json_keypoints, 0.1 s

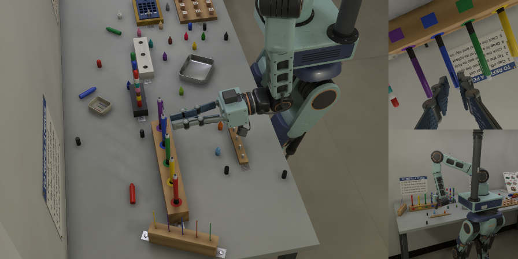R 427 254 922, 99 -3 -12, 5 99 12, 19. Base. Camera 599 1131 1921, -16 -63 -76, -97 24 0
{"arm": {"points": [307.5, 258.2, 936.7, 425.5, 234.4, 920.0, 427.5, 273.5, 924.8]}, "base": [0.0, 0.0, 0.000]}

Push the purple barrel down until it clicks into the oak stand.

{"arm": {"points": [307.5, 258.2, 970.6, 423.3, 243.3, 941.0, 425.2, 263.6, 945.9]}, "base": [0.0, -0.2, 0.000]}
